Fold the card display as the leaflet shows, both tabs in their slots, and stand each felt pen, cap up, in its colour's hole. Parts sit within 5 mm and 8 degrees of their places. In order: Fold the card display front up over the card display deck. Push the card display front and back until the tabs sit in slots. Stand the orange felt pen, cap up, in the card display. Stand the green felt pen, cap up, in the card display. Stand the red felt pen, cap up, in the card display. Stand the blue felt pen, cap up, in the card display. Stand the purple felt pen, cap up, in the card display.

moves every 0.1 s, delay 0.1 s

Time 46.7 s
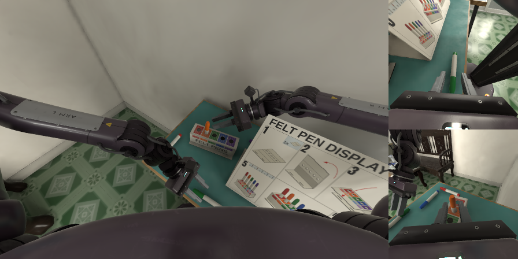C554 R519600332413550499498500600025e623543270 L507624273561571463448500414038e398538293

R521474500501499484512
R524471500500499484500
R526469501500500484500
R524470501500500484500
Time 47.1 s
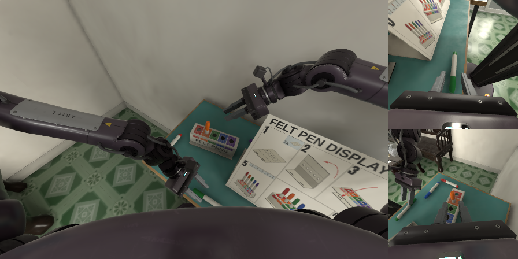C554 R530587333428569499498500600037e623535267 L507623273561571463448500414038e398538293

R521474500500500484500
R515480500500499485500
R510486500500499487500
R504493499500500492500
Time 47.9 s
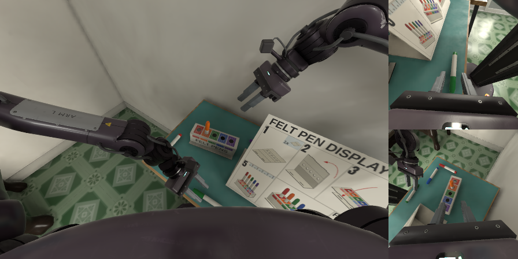C554 R538578333446584499498500600037e619525270 L507623273561571463448500414038e398538293

L499505499
L499510499
L499512499e503505504
L499512499e505505504
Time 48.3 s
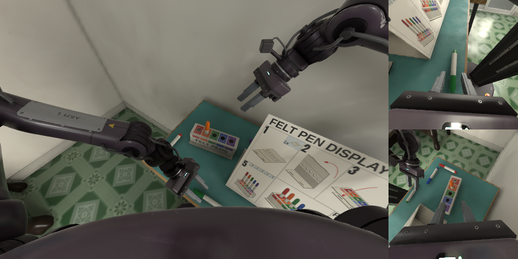C554 R538578333446584499498500600037e619525270 L507627273560571463447500415038e399539294

L499511499e505504504
L499508499500501500500e503505503
L499504500e501504501
L499501499e499502500
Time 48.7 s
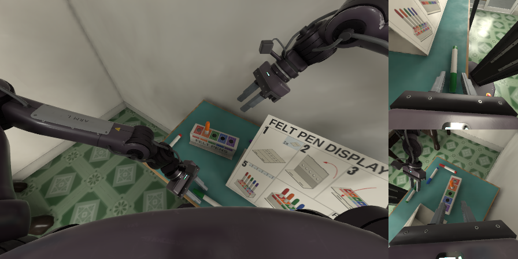C554 R538578333446584499498500600037e619525270 L506631273560571462447500415038e400541295

Le500500500
L500499499500500500462
hold
hold
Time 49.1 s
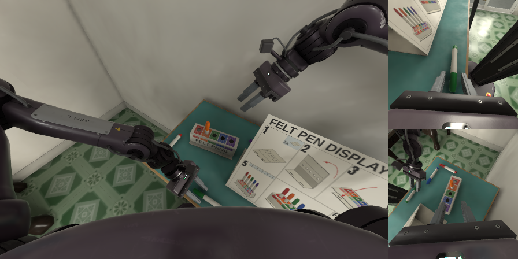C554 R538578333446584499498500600037e619525270 L506631273560571462447500415038e400541295

hold
hold
hold
hold
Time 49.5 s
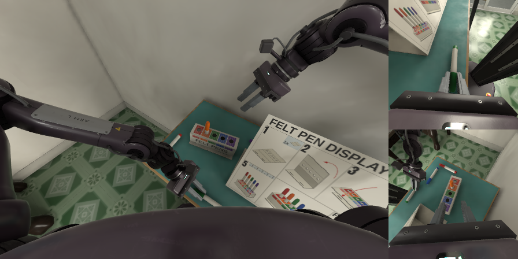C554 R538578333446584499498500600037e619525270 L506631273560571462447500415016e400541295

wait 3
L499488500502501500500
L500476501504502500500
L502472504508505502500
L504473508512509503500e512469500
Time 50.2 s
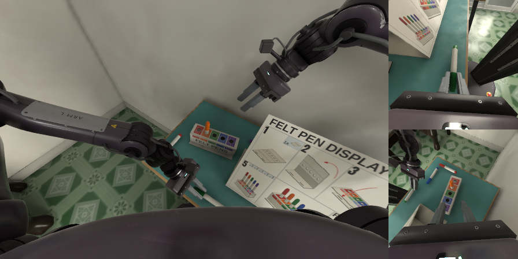C554 R538578333446584499498500600037e619525270 L507624274559573464445503417016e400535294

L504475512514511503500e516467500
L504476515514510503500
L504476517514510503500
L503478517514511504500
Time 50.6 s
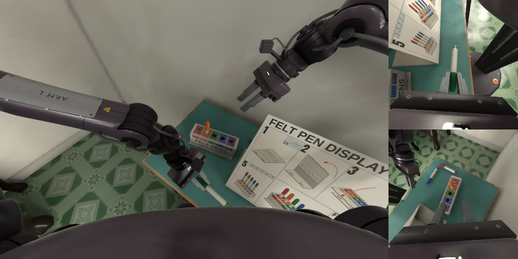C554 R538578333446584499498500600037e618525270 L509613280550582472432517429016e406521293

L503480518514510504500
L503481519514510503500
L502482518514510503500
L502484518515510503500e514477491
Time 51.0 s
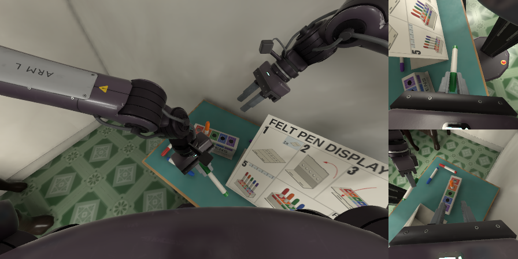C554 R538578333446584499498500600037e618525270 L510605289541590484420527446016e412511290

L501486517515510503500
L500487516514511503500
L500489515514510503500
L499490514515510503500
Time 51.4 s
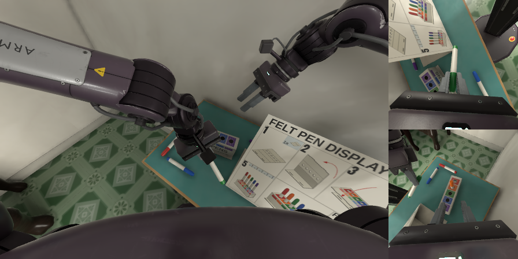C554 R538578333446584499498500600037e618525270 L511598297535594498412532466016e418502286

L499491513515510503500
L499491513514510504500
L500492513514510504500e511487491
L501492514514510503500e510488490
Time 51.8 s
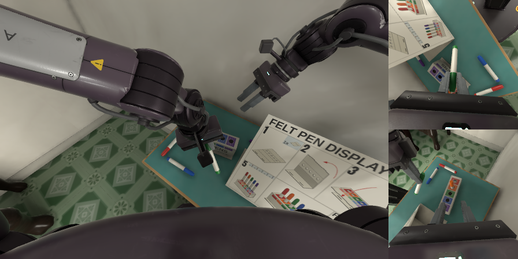C554 R538578333446584499498500600037e618525270 L511594303531594514406533488016e422496282

L501492516514511503500e510490492
L502493518515511503500
L504494520515510503500
L506494521514510503500
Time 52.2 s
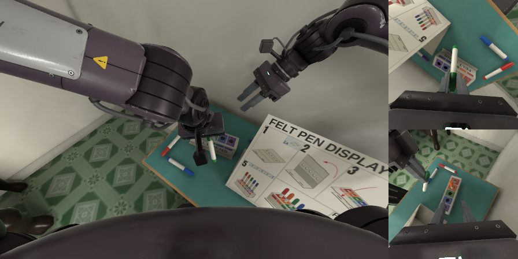C554 R538578333446584499498500600037e618525270 L512592311530591530405528511016e427492279

L508495523514510503500
L508496523515510503500
L508498521515510503500
L508499519515510503500e515498501
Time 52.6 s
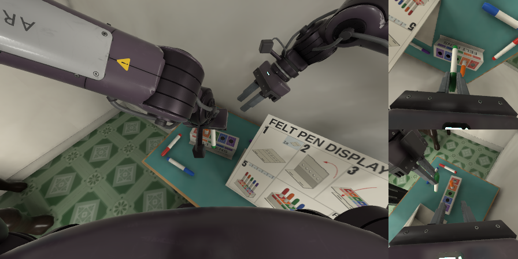C554 R538578333446584499498500600037e618525270 L516590322531584544407518531016e433491279

L507501515514510503500e515498500
L507501510514510503500
L505503505513509502500
L503503501510508502500
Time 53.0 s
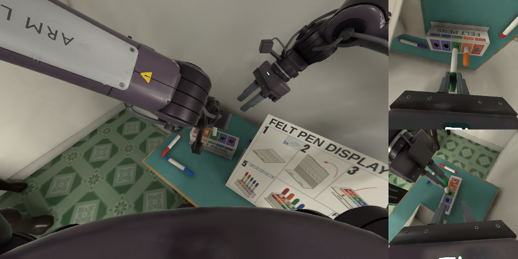C554 R538578333446584499498500600037e618525270 L520591328535575556412505548016e439490279

L501502499506504501500
L500500498502501500500
hold
hold
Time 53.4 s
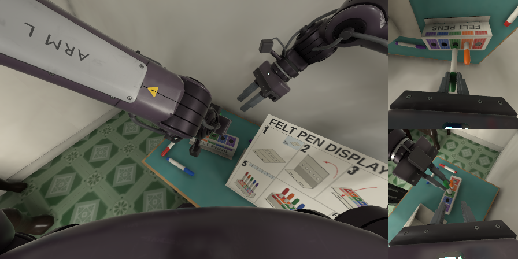C554 R538578333446584499498500600037e618525270 L520592328537571560415500553016e440490279

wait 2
L499502500
L499504500
L499505499
L499505499
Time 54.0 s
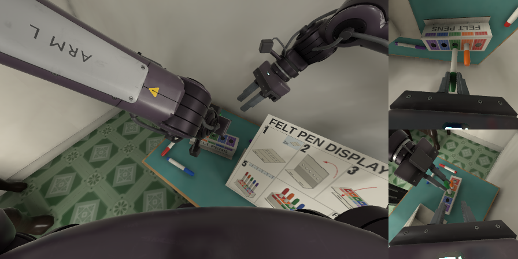C554 R538578333446584499498500600037e618525270 L520593328537571560415500553016e440491280

L499505499
L499505499
L499504499
hold
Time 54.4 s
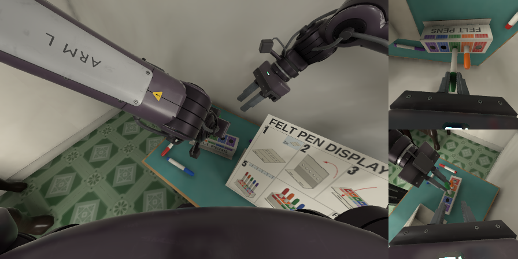C554 R538578333446584499498500600037e618525270 L520596328537571560415500553016e441492282

hold
hold
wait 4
L499509498
L499519498e511508510
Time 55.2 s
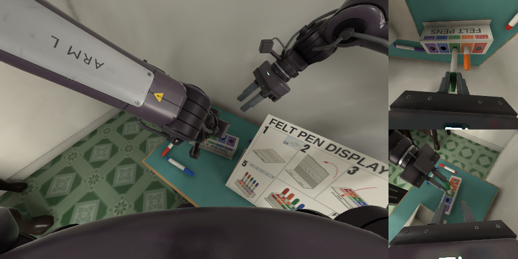C554 R538578333446584499498500600037e618525270 L520598328537571560415500553016e442493283

L499523499e513510511
L499522499
L499517498
L499512498500500500510
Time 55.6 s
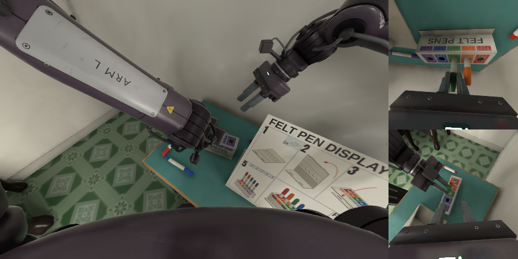C554 R538578333446584499498500600037e618525270 L520606328537571560415500553016e446497286

L499506498
L499501499
hold
hold
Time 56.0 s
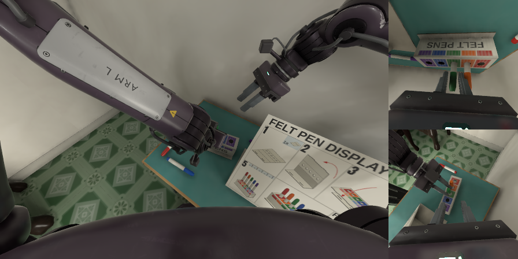C554 R538578333446584499498500600037e618525270 L520609328537571560415500553026e448499288

hold
L498498498
L495489494499500500500
L490481491497499500500
L483487496492496501500
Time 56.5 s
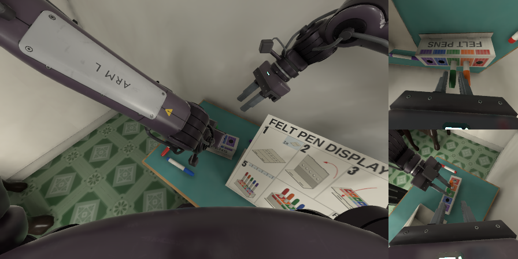C554 R538578333446584499498500600037e618525270 L518605326537573558415501552026e444496285

L476499503486495502500e474498497
L469511509484495502500
L462518512484496502512e461517510
L457518512485497501500e449529514
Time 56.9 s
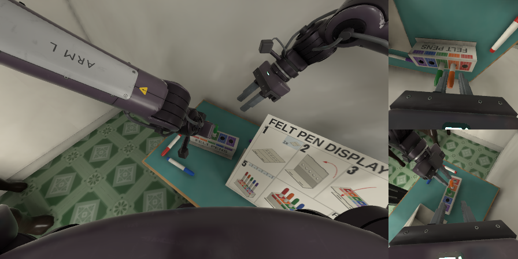C554 R538578333446584499498500600037e618525270 L505608330530585543411509545026e429498286

L453516512487498501500e444536511
L452514511490499501500e445538504
L452511510491500501500e451535496
L453505511493501500500e457530489
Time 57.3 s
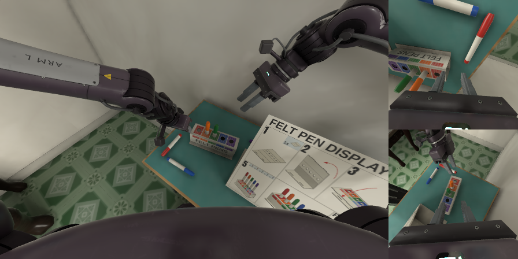C554 R538578333446584499498500600037e619525270 L484615335529592528410516541038e405514288

L452501511495502500500e463525485
L452497509496504500500e467521482
L453492508498506500500e470519479
L457488506502508501500e473515477
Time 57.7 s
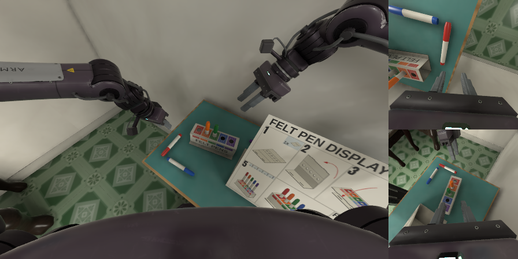C554 R538578333446584499498500600037e619525270 L463614340531593520413519545038e389524278

L465487500505510501500
L486494487509509502500
L507505474511506503500
L520514467509502504500
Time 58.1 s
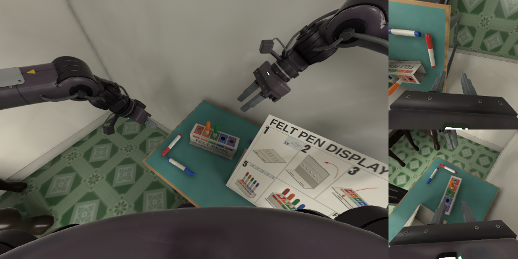C554 R538578333446584499498500600037e619525270 L456612335531591527419510558038e380528269

L524520466506500504500e503510510
L524521470504499503500e509509518
L521520474502498503500e513504522
L516516480501498502500e514501520
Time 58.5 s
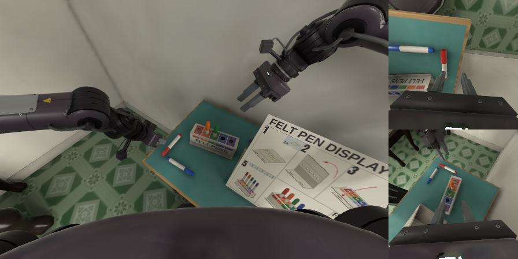C554 R538578333446584499498500600037e619525270 L466621322525591534418502557038e383531275

L510511486501499501500e512502515
L505505492501499501500
hold
hold
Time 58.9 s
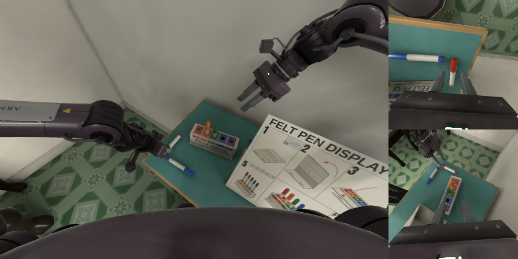C554 R538578333446584499498500600037e619525270 L469624318523591535417500556038e386531279

L499499500
hold
hold
L500505500
L501510501
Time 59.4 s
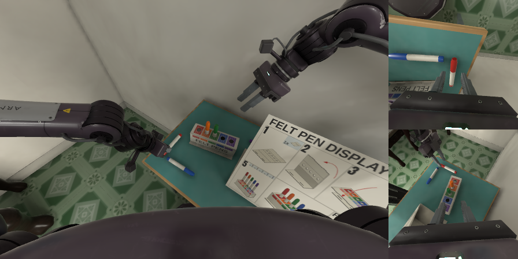C554 R538578333446584499498500600037e619525270 L469625318524591535417500556038e386531280

L501512500
L500512499
L499510499
L500508499
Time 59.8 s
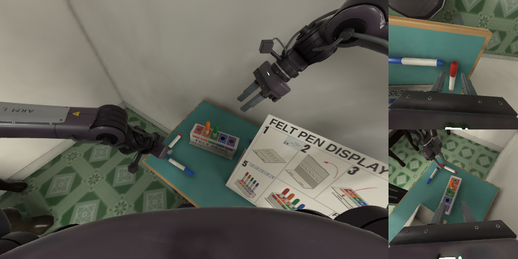C554 R538578333446584499498500600037e619525270 L469630319523591535417500556038e387534281

L500504499
hold
hold
L500499499500501500462
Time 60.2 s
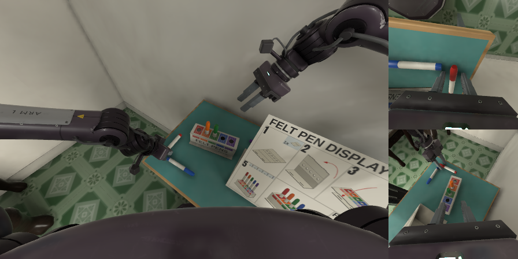C554 R538578333446584499498500600037e619525270 L469632319523591535417500556038e387535282

hold
hold
hold
hold
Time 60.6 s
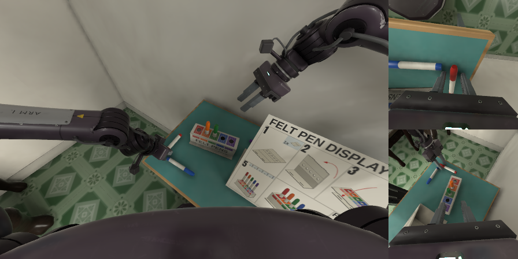C554 R538578333446584499498500600037e619525270 L469632319524591535417500556021e387535282

L499500499
hold
hold
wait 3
L501487499498499500500
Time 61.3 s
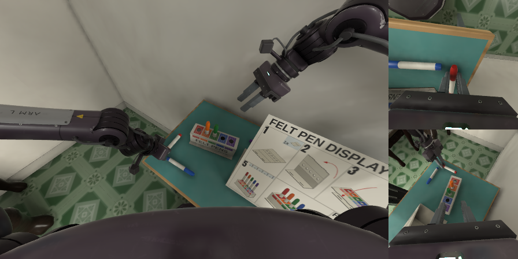C554 R538578333446584499498500600037e619525270 L469632319524591535417500556016e387535282

L502475498496497499500
L505470496492494499500
L508471496487491498500e511480504
L510472497484489498500
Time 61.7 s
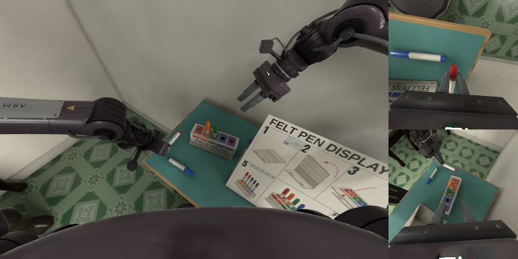C554 R538578333446584499498500600037e619525270 L471622318523593528414506550016e389528281

R500500499 L512473497484489498500
L513475497485490498500
L513476498485490497500
L513478498485489497500
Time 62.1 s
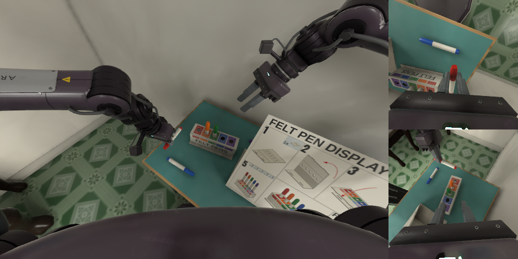C554 R538579333446584499498500600037e619525270 L476610317523597509407519532016e394523284

L514480499485489498500
L515482501485490498500
L516484502485490497500
L515486502485490497500
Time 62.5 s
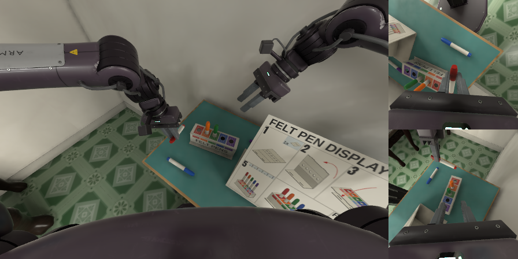C554 R538579333446584499498500600037e619525270 L483602317527596490405528510016e400522288

L515487503485490497500
L514489504485490498500e516501511
L514490504485489498500
L514490505485489497500
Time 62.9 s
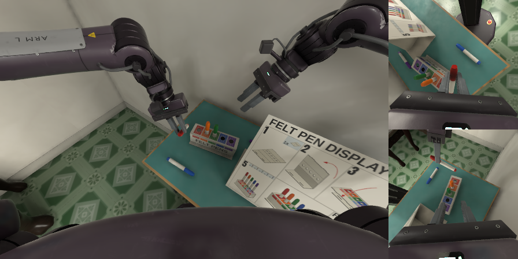C554 R538578333446584499498500600037e619525270 L490596319533590472406531488016e406522293

L514491506485490497500
L513491507485490497500
L512492507485489498500
L511493507485489498500
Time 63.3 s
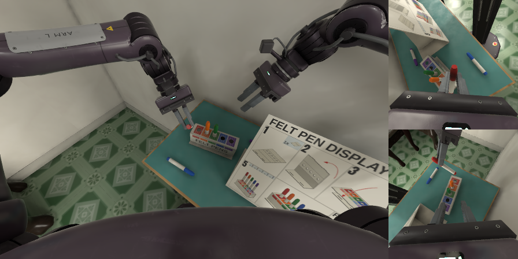C554 R538578333446584499498500600037e619525270 L496592322543580458411529465016e412526298

L511493508485490497500
L510493509485490497500
L509495510485490497500
L507497510485489497500
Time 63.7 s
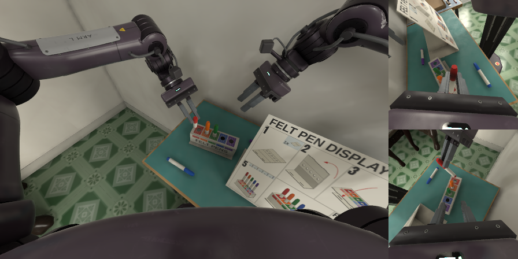C554 R538578333446584499498500600037e619525270 L501589326553567448419521445016e416532301

L505499510485489498500
L504501510485490498500
L503502510485490497500
L501503510487490497500
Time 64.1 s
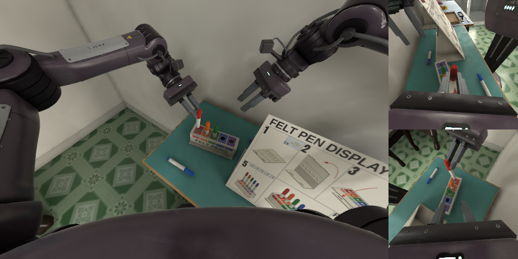C554 R538578333446584499498500600037e619525270 L504589332564552443430509429016e419539304

L500503508489492498500
L499502504494495499500
hold
L500499498500500500500
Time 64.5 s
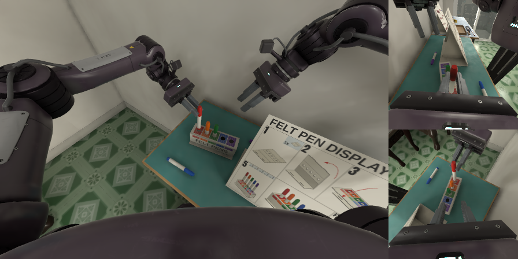C554 R538578333446584499498500600037e619525269 L504590335571543444438500422016e419543304

hold
L499500498
hold
hold
L499499497
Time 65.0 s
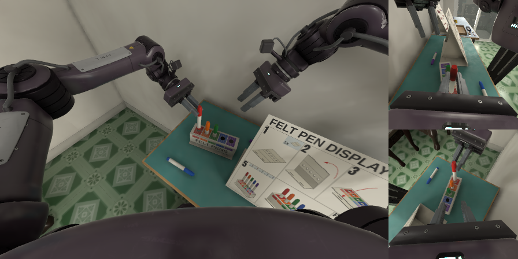C554 R538578333446584499498500600037e619525270 L504591335570543444437500422016e419543304

hold
hold
hold
L500502499
L500503499
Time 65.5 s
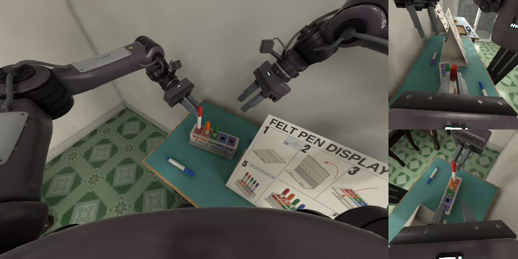C554 R538578333446584499498500600037e619525270 L504591335570543444437500422016e419544304

L499504499
L499505499
L500506498
L500505498
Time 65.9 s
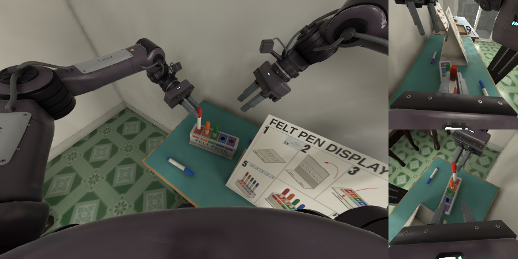C554 R538578333446584499498500600037e619525270 L504593335570543443437500422016e420545305

L499503498
hold
hold
hold
